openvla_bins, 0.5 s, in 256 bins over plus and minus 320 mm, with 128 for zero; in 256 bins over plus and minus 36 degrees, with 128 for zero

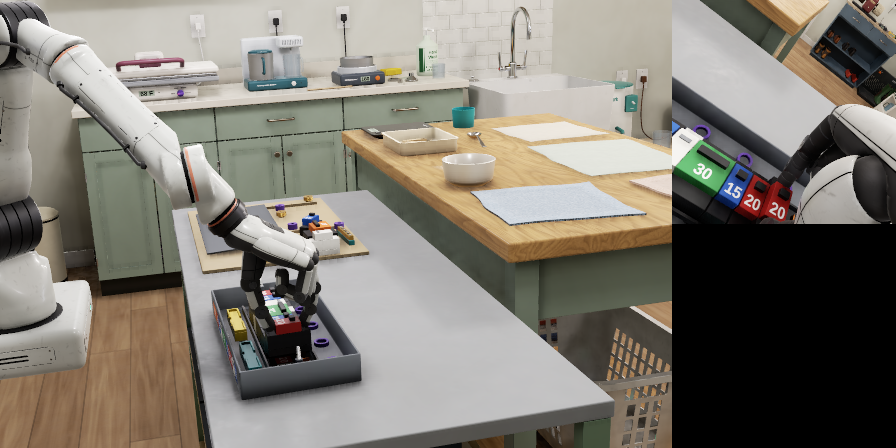R -81 153 1382, 6 95 30, 97 -13 22, 21, tips 21 38 176, 22 96 178, 9 64 89, -14 60 79, -31 59 72. Base. Camera 605, -5 -96 -27

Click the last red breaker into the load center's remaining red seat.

128 131 129 128 128 128 10 128 128 128 128 128 128 128 128 128 128 128 128 128 128 128 128 128 128
